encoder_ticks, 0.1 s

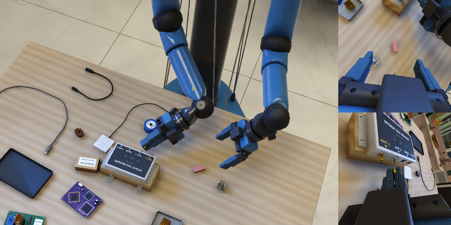R joints -35 14 61 -66 -82 37, 548 -133 57, 55 -72 -43, -9 -56 82, 8. L joints 3 15 89 34 -94 -73, 557 116 125, 15 -56 -82, -97 -25 -1, 94. Torso joints 749. Base. Camera 1398 35 1495, -57 -7 -82, -19 98 5
1649,2209,2741,1299,1120,2471,8,2084,2213,3058,2439,977,1215,94,749,0,0,2048

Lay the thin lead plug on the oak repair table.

1661,2203,2787,1369,1112,2460,6,2084,2213,3058,2439,978,1215,94,749,0,0,2048
